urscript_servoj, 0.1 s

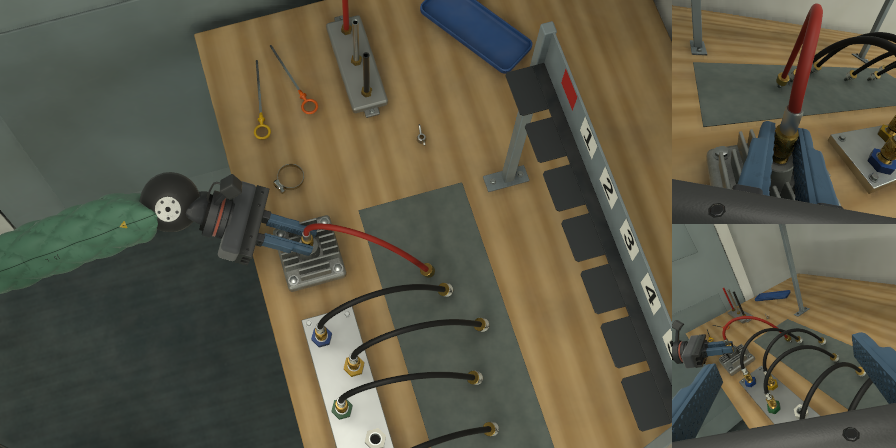R joints 2 20 -20 132 -121 55 -27, 580 3 1074, 43 87 -22, 89 -45 -3, 110. L joints -26 13 21 119 -106 37 -56, 553 425 864, 91 -32 -26, -33 -94 1, 17. Torso joints 828. Camera 580 -157 2430, 1 36 -93, 99 -12 -3
servoj([0.0395, 0.3420, -0.3540, 2.3020, -2.1159, 0.9573, -0.4748]) # right
rq_move(0) # right
servoj([-0.4514, 0.2353, 0.3613, 2.0688, -1.8431, 0.6498, -0.9688]) # left
rq_move(216) # left
set_torso([0.828])

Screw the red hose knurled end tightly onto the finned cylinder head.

servoj([0.0389, 0.3423, -0.3543, 2.3016, -2.1149, 0.9565, -0.4762]) # right
servoj([-0.4376, 0.3493, 0.3472, 2.0042, -1.6041, 0.7794, -1.1495]) # left
rq_move(255) # left
